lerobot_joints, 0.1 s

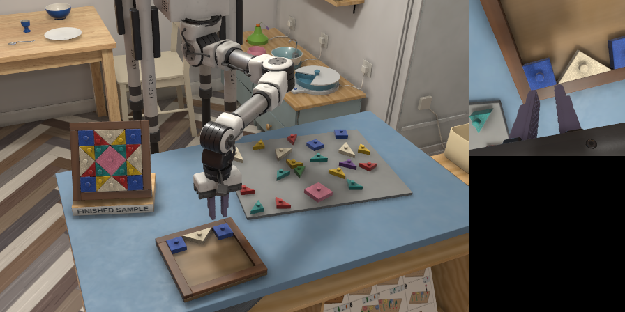R joints -23 95 94 78 85 87 -54, 819 -170 74, 0 0 -100, -2 -100 0, 21. Torso joints 682. Base. Camera 1810 -553 936, -77 33 -54, 39 92 1
{"j1.pos": -22.7, "j2.pos": 94.8, "j3.pos": 93.6, "j4.pos": 78.3, "j5.pos": 85.0, "j6.pos": 87.5, "j7.pos": -54.5, "grip.pos": 19, "t1.pos": 681.9, "forward.pos": 0.0, "left.pos": 0.0, "turn_left.pos": 0.0}

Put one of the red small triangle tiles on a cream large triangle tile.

{"j1.pos": -31.9, "j2.pos": 95.5, "j3.pos": 93.2, "j4.pos": 84.9, "j5.pos": 84.2, "j6.pos": 87.9, "j7.pos": -49.3, "grip.pos": 19, "t1.pos": 681.7, "forward.pos": -0.2, "left.pos": 0.2, "turn_left.pos": 0.0}
